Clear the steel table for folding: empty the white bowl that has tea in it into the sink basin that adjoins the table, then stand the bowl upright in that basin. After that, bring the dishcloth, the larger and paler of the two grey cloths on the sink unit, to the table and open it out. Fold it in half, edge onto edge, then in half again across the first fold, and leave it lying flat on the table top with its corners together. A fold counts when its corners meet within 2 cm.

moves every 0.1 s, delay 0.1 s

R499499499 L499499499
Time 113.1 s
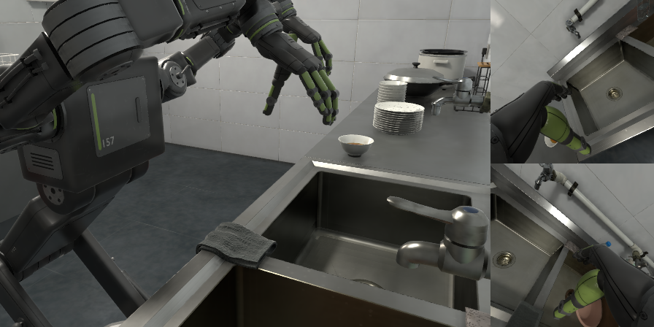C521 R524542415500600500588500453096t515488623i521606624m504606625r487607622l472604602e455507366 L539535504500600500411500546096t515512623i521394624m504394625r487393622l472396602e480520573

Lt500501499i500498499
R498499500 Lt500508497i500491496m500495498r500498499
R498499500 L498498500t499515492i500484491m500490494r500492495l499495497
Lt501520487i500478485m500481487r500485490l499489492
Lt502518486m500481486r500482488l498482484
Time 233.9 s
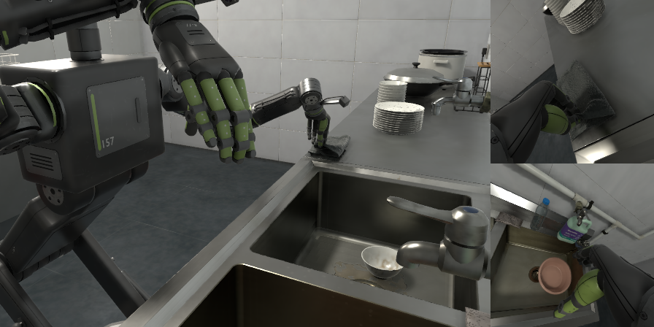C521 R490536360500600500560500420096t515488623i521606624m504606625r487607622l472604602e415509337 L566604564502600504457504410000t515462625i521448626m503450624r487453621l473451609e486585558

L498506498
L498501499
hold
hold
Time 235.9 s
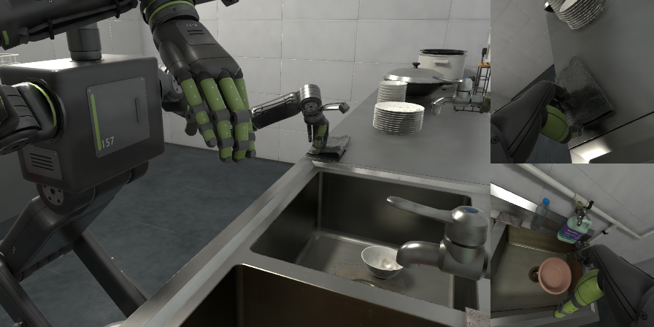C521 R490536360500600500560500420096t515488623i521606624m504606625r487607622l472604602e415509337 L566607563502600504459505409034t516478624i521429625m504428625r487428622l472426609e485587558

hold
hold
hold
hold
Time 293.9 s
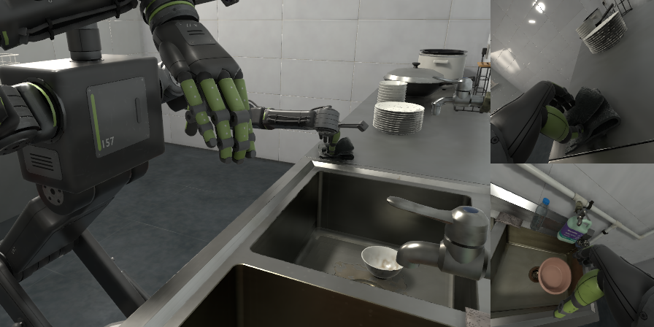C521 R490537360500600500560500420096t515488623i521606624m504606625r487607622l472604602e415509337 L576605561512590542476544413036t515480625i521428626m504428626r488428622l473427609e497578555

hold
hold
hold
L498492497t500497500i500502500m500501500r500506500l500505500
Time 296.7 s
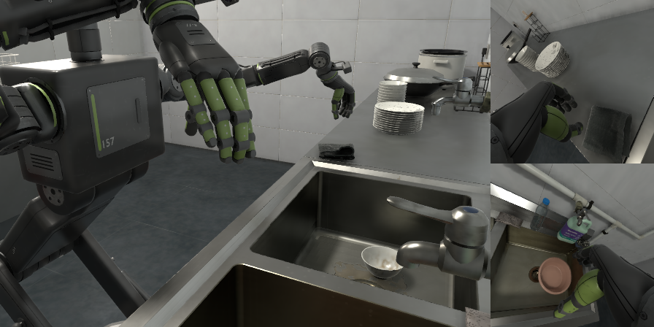C521 R490537360500600500560500420096t515488623i521606624m504606625r487607622l472604602e415509337 L583579567500600500416500446030t515476624i521431626m504431625r487430622l473429609e490553570

hold
hold
hold
Lt500501500i500498500
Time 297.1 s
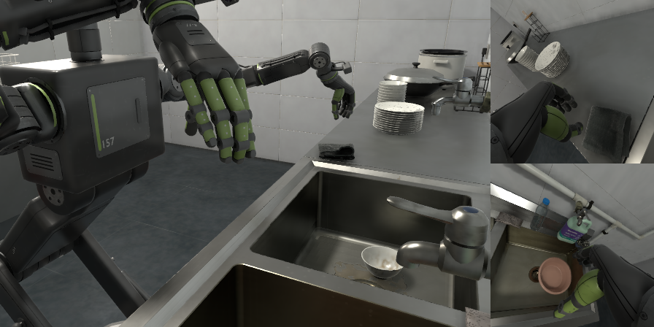C521 R490536360500600500560500420096t515488623i521606624m504606625r487607622l472604602e415509337 L583580567500600500416500446030t515476624i521431626m504431625r487430622l473429609e490553570

Lt500509502i499489502m500508496r500505497l500501500
Lt500521502i497476502m501522478r501519485l503514495
Lt500531499i495472499m502523463r502530464l506530480
Lt500528497i495474496m501515459r502525455l506531462
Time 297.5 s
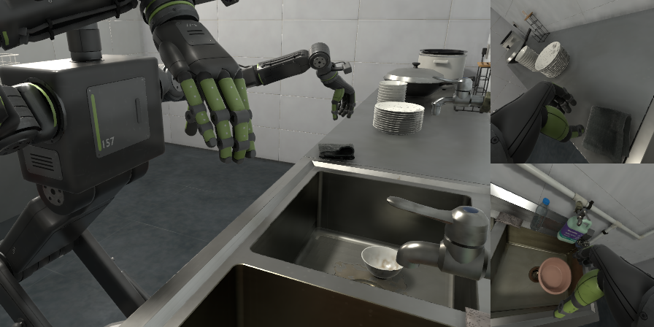C521 R490537360500600500560500420096t515488623i521606624m504606625r487607622l472604602e415509337 L583580567500600500416500446039t515484626i520420628m505440619r488437618l473432608e490553570

Li498485496r501511463l502518461
Li498493498m501502488r500500479l500505472
Lm501501493r500498493l500499487
Lr500499496
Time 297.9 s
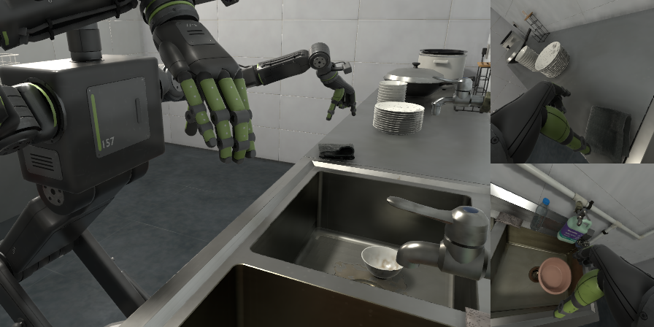C521 R490537360500600500560500420096t515488623i521606624m504606625r487607622l472604602e415509337 L583580567500600500416500446071t515511623i516396624m506455579r490461570l478462566e490553570

L498500498500502500500t500487501i500510501m500500497l501499497
L496503496500507500500t500484501i500512501
L494506493500513501500t500486501i500513501
L491509491500517501500t500489500i500512500
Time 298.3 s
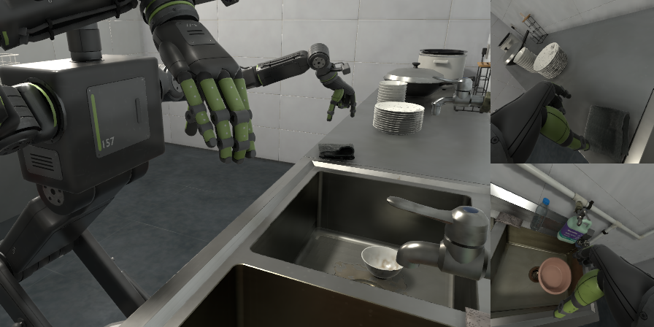C521 R490537360500600500560500420096t515488623i521606624m504606625r487607622l472604602e415509337 L582580566500600500413500450057t515502625i515404625m506456574r490460567l478461560e489555570

L490511490500520501500t500487500i500513500
L490512490500521501500t500487500i500512500
L490511489500521501500t500489500i500512500
L490511489500521501500t500491500i500512500
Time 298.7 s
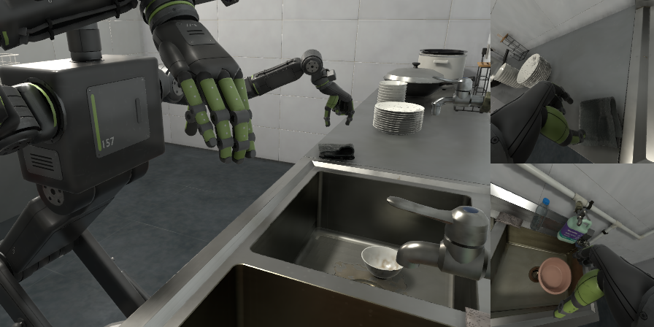C521 R490536360500600500560500420096t515488623i521606624m504606625r487607622l472604602e415509337 L579586562498600501403498476034t515487625i515419625m506456574r490460567l479461560e486564569

L490512489500521501500t500491500i500507500
L490512489500521502500i500505500
L490512489500521502500t500497500i500503500
L490512489500521501500t500499499i500504499
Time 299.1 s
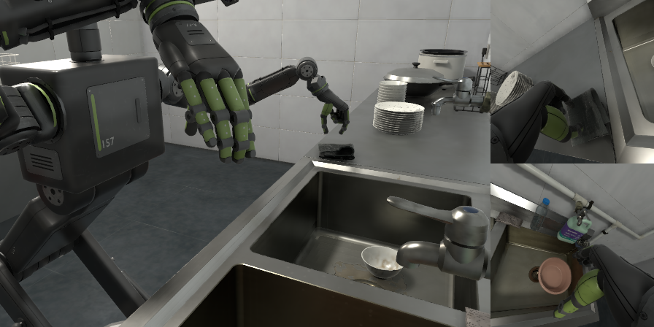C521 R490536360500600500560500420096t515488623i521606624m504606625r487607622l472604602e415509337 L575591558496600502400496508019t515477625i515429625m506456574r490460567l479461560e483570569

L490512489500521501500t501490498i501512498m500500498r500500498l500500498
L491511489500521501500t500497499i500503499m500501500r500500499l500500499
L491510490500519502500t501492498i501507498m500500498r500500498l500500498
L492508491499515501500t499504501i499494501m500500501r500500501l501500501
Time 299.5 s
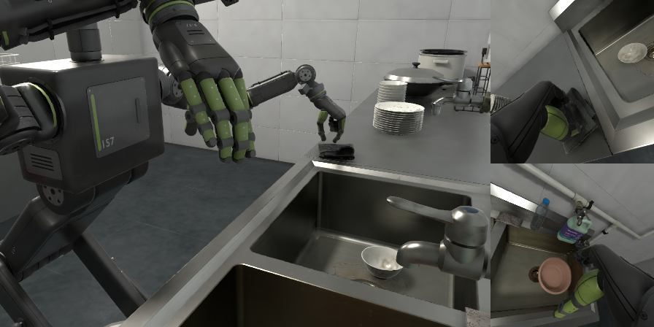C521 R490536360500600500560500420096t515488623i521606624m504606625r487607622l472604602e415509337 L571597553495600503408494538008t516470623i516438624m506456573r490460565l478461559e482573568

L494505494499511501500
L497502497
hold
L499499499500500500500t500501500
